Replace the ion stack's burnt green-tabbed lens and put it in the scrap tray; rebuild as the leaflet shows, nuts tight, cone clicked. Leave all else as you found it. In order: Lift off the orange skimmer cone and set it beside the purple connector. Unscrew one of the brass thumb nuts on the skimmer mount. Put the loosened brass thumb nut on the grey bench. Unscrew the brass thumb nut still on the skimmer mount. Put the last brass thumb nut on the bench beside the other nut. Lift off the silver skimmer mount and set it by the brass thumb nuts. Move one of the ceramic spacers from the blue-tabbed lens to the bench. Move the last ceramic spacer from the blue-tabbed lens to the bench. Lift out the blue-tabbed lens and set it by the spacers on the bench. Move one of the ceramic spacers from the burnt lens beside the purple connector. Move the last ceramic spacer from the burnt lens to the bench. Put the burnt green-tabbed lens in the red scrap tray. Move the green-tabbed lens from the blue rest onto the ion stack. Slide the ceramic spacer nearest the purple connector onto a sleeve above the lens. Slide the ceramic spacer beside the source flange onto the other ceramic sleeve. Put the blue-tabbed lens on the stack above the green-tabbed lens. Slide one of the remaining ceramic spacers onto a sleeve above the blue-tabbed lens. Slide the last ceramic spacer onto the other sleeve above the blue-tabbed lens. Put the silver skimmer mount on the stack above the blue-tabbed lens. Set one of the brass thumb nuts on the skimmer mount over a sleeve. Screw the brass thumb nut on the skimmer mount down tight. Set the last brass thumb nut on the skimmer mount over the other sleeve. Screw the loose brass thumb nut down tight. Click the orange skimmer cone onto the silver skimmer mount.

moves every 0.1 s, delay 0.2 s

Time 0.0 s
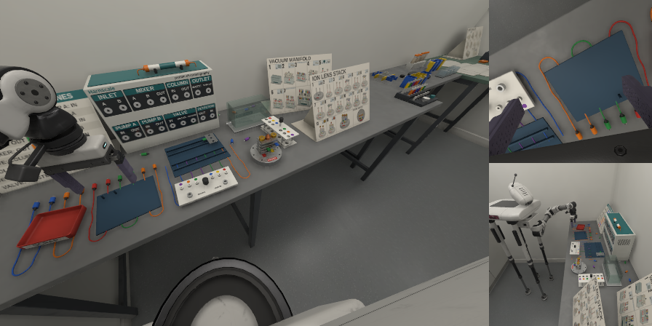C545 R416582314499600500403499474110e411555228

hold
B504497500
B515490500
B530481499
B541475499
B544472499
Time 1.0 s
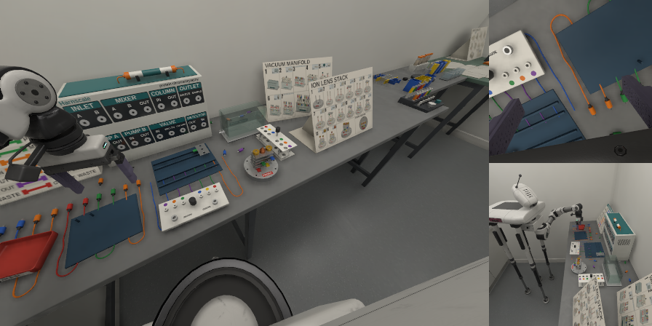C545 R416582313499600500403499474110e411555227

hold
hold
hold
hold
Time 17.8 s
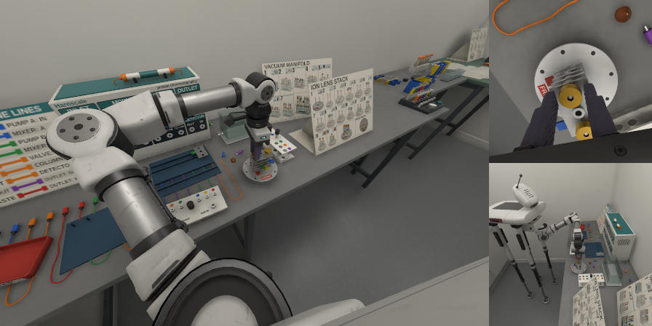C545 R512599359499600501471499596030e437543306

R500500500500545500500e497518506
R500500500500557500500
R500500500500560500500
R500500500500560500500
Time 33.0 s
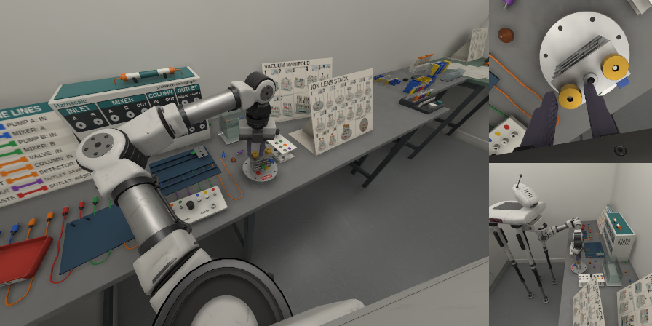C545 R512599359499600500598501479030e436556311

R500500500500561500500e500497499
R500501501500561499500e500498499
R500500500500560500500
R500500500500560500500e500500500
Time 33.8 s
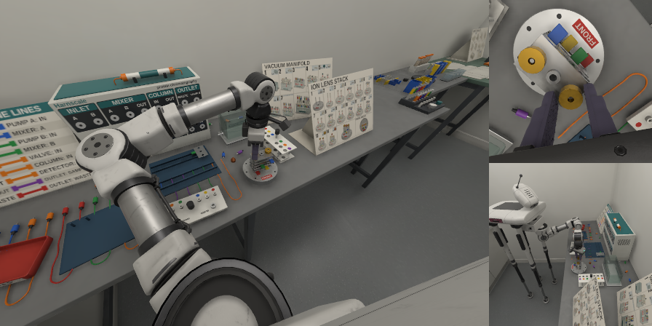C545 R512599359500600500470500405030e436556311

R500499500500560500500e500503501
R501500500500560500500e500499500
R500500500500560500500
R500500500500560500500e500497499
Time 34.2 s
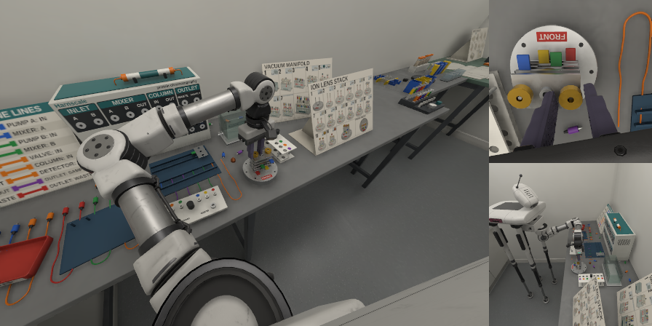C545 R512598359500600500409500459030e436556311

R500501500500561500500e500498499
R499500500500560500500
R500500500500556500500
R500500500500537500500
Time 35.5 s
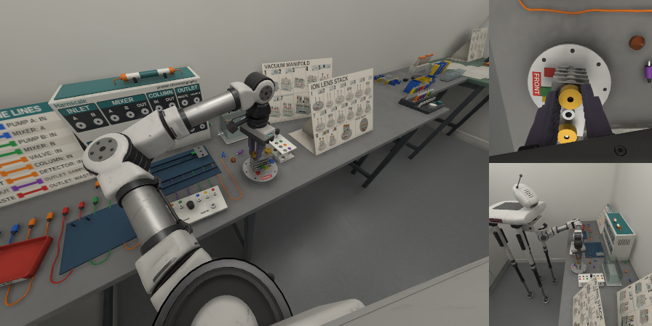C545 R512599359500600500434500575023e436559312

hold
R500500500500477500500
R500500500500453500500
R500500500500441500500
R500500500500440500500e501480494
R500500500500440500500
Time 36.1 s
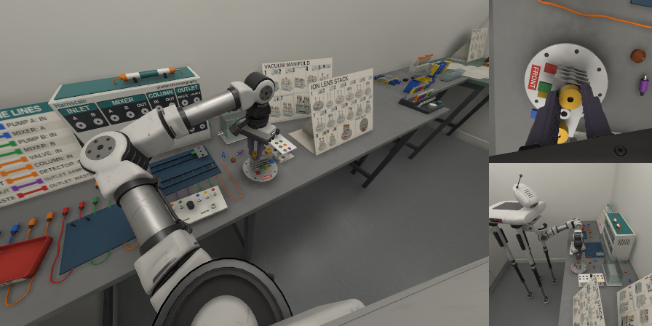C545 R512599359500600500410500543023e436555311

R500500500500440500500
R500500500500440500500
R500500500500440500500
R500500500499440500500e502495499
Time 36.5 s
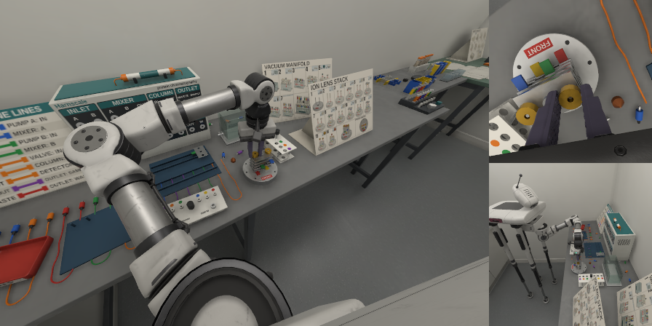C545 R512599359500600501407500462023e436547308

R500500500499440500500
R501500500500439500500e500504502
R501500500500439501500
R501500500500440500500e500503501
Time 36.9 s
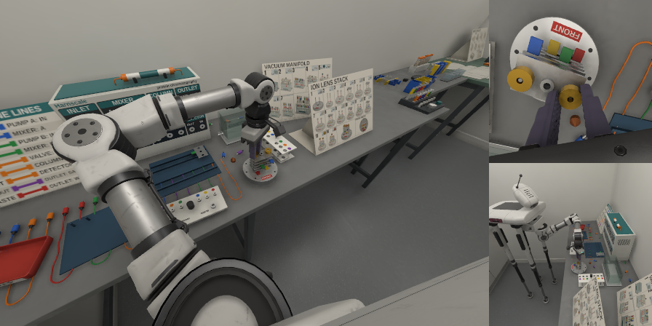C545 R512599359500600500466500406023e437545307

R500500500500440500500e500501500
R500500500500440500500e499506502
R500500500500440500500e499502501
R501500500500440500500e500499500
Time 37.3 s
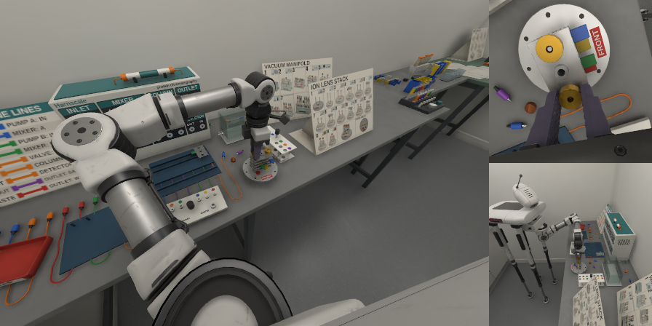C545 R512598359499600501556501417023e437545307

R501500500500440500500e500501500
R501500500500440500500
R500500500500439500500e499503501
R500501500500439500500
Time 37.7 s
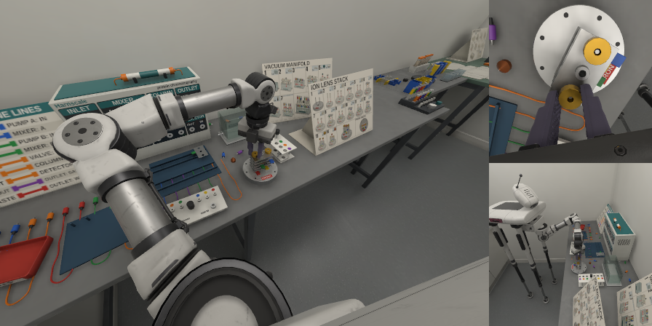C545 R512598359499600500597501476023e437545307

R500501500500440500500e499503501
R500501500500440500500e500501500
R501501500500440500500e500501500
R500501500500440500500e500502501
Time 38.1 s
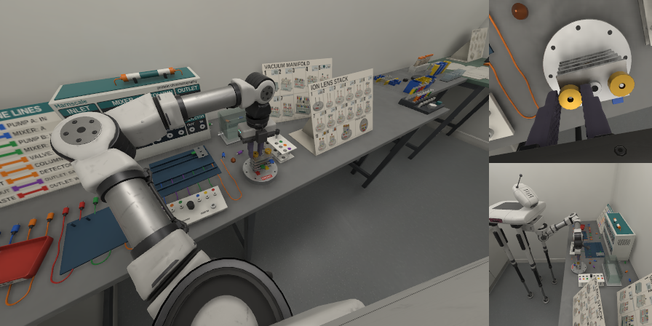C545 R512599359500600501583500556023e437546307

R500501500500440500500
R500501500500440500500e502489496
R500501500500443500510
R500501500500462500507
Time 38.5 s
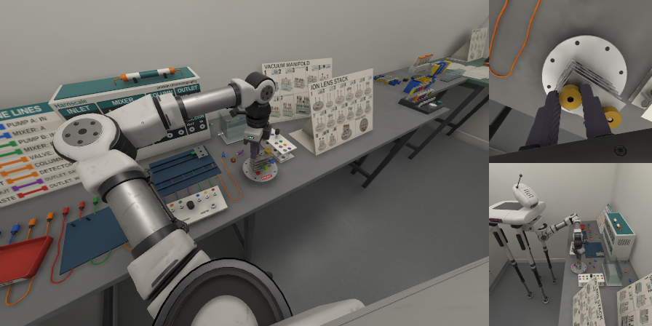C545 R512598359500600501504499600023e437543307

hold
hold
R501500500500504500500
R501499500500522500500
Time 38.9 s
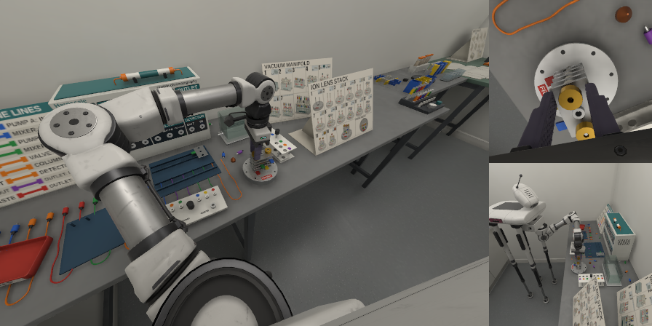C545 R512599359499600501471499596033e438540305

R500500500500543500500
R499500500500555500500
R500500500500558500500
R500500500500558500500e497522508
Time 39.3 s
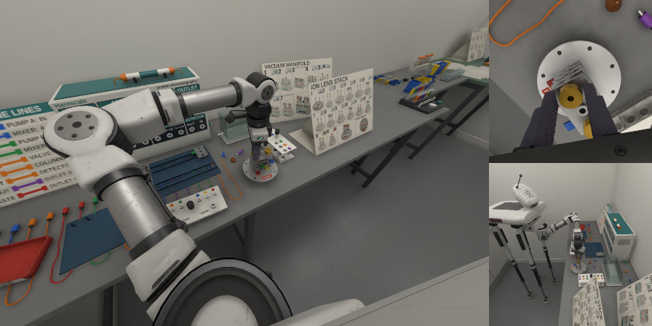C545 R512599359500600501509499600030e437544307

R500500500500558500500
R500500500500558500500
R500500500500558500500
R500500500500558500500
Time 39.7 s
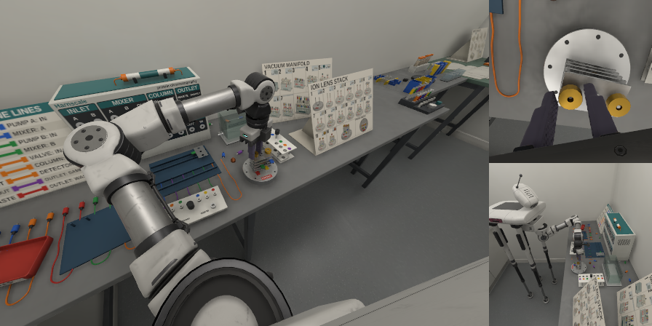C545 R512599359500600500578500562030e436552310

R500500500500557500500e500503501
R500500500500557500500
R500500500500558500500e500504501
R500500500500558500500e500498499
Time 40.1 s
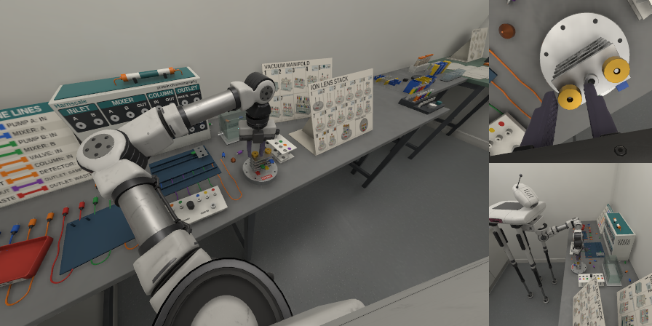C545 R512599359499600500597501478030e436555311

R499500501500554500500e500495498
R499500500500535500500
R501500500500515500500
R501500500
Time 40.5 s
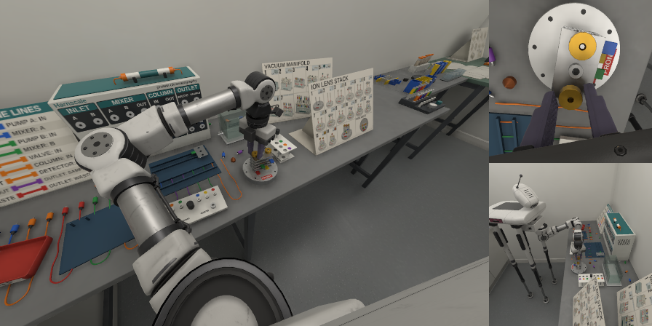C545 R512598359499600500560501420030e436555311

R500500500500500500469
hold
hold
hold
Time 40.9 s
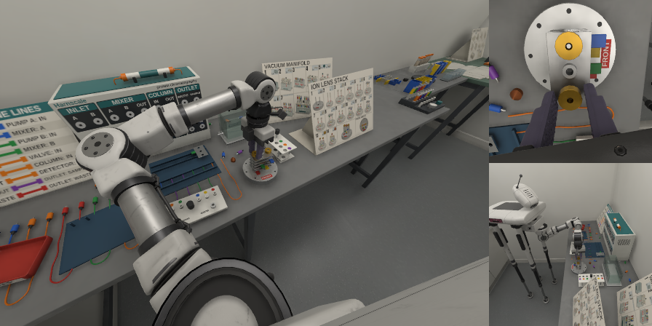C545 R512598359499600500558501419030e436555311

hold
hold
R500500500500496500500
R500500500500478500500
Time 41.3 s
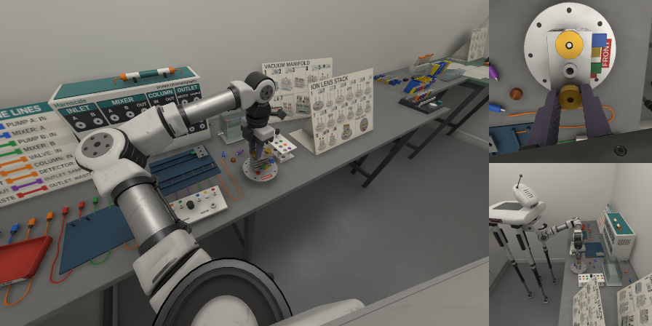C545 R512598359499600500558501419024e436555311

R500500500500457500500
R500500500500445500500
R500500500500443500500
R500500500500442500500
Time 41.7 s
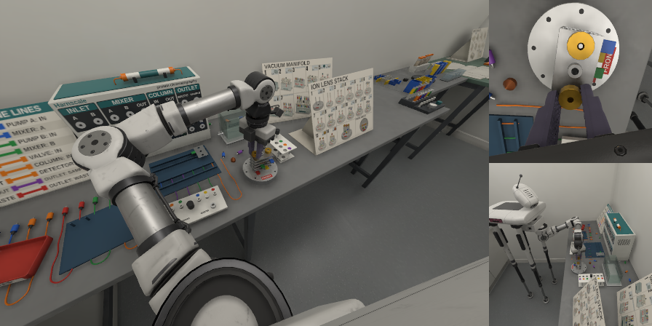C545 R512598359500600500590500456024e436551309

R501500500500442500500
R500500500500442500500e500497499
R500500500500442500500e500501501
R500500500500442500500e500499500
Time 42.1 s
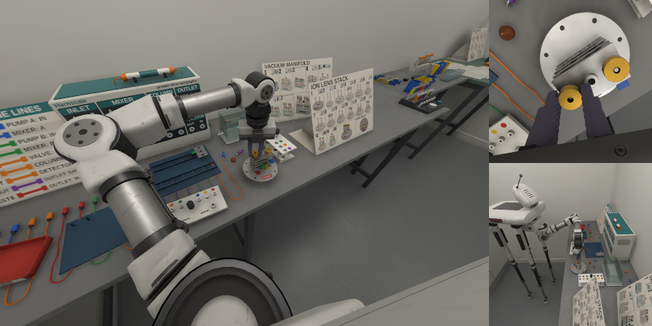C545 R512598359500600500597500524024e437545307

R500500500500442500500e500500500
R500500500500442500500
R500500500500443500500e501499500
R500500500500443500500e500500500
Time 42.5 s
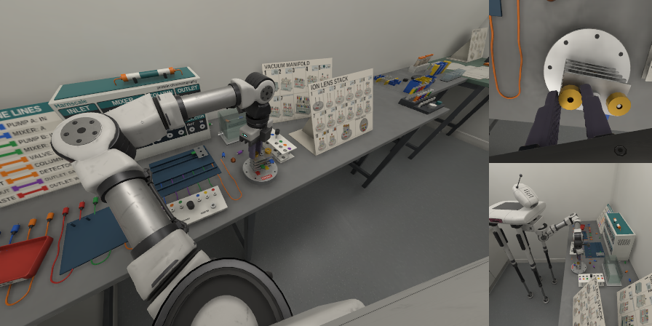C545 R512599359500600501550500587024e437545307

R501500500500446500500
R500499500500464500500
R500497499500485500500
hold
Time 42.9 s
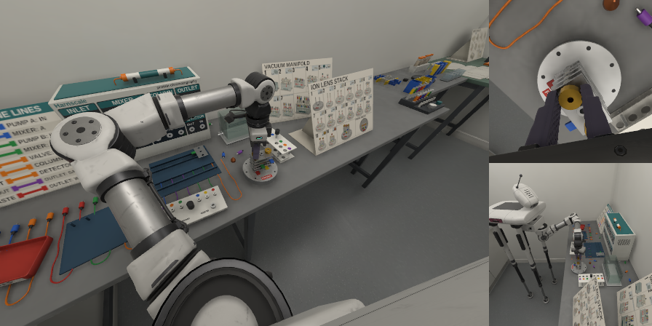C545 R512598359499600501477499597024e437542306

hold
hold
R500497500
R500493500
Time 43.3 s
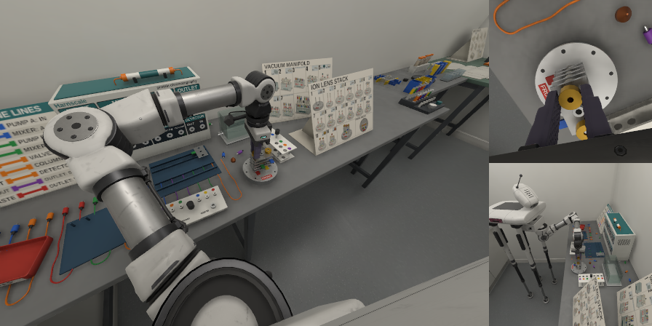C545 R512598359500600501471499596024e437542306

R500488500
R501485500500501500500
R509485501500507500500
R518487501500514500500
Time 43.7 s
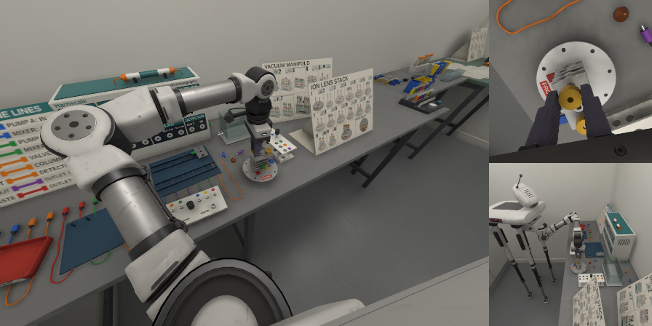C545 R512594359500600501472499596024e438540305

R526491501500518500500
R530496501500520500500e519506520
R532499501500520500500
R533501502500520500500
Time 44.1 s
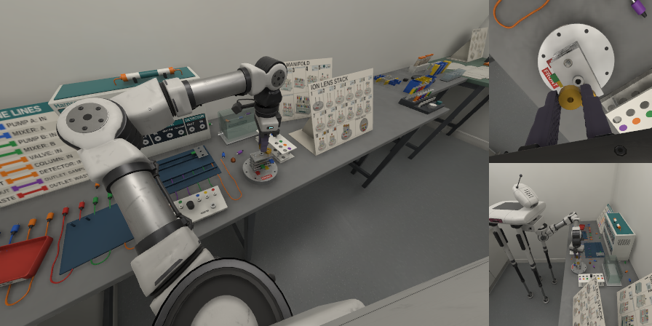C545 R523590359500600501498499600024e444540311

R533500502500520500500
R532501501500521500500
R531504501500521500500
R531507501500520499500
